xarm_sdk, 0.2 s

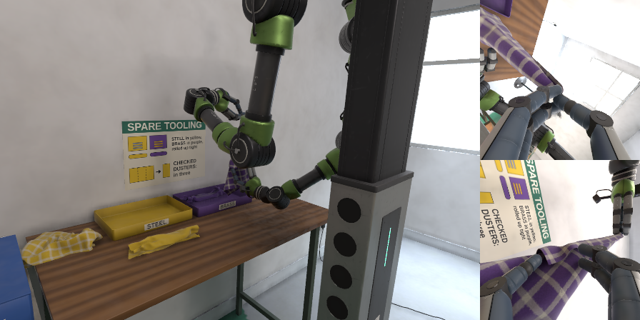R 468 -23 1063, 76 10 64, -64 -9 77, 52, tips 0 -35 145, 12 34 146, -12 33 146. L 462 -26 1287, -8 -88 -46, 31 -46 83, 0, tips 0 -1 141, 12 -6 147, -12 0 145. Base. Camera -430 777 1344, 73 -66 -21, -66 -75 4
right.set_servo_cartesian([467.8, -23.1, 1063.3, 50.1, -0.1, 97.9])
right.set_gripper_position(350)
right.move_thumb(0.0, -35.2, 145.4)
right.move_index(11.5, 34.1, 146.3)
right.move_middle(-11.5, 33.5, 146.5)
left.set_servo_cartesian([462.1, -26.5, 1286.7, 119.2, 18.0, 4.7])
left.set_gripper_position(0)
left.move_thumb(0.0, -0.8, 141.3)
left.move_index(11.5, -5.7, 147.3)
left.move_middle(-11.5, -0.1, 144.6)
base.move(0.0, 0.0, 0.0)

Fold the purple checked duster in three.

right.set_servo_cartesian([475.9, -21.3, 1067.6, 50.1, -0.1, 97.9])
right.set_gripper_position(352)
right.move_thumb(0.0, -35.5, 145.6)
right.move_index(11.5, 34.4, 146.3)
right.move_middle(-11.5, 33.8, 146.5)
left.set_servo_cartesian([462.1, -26.6, 1286.7, 119.2, 18.0, 4.7])
left.move_thumb(0.0, -17.7, 130.9)
left.move_index(11.5, 14.6, 136.0)
left.move_middle(-11.5, 15.3, 135.9)
base.move(0.0, -0.1, 0.0)
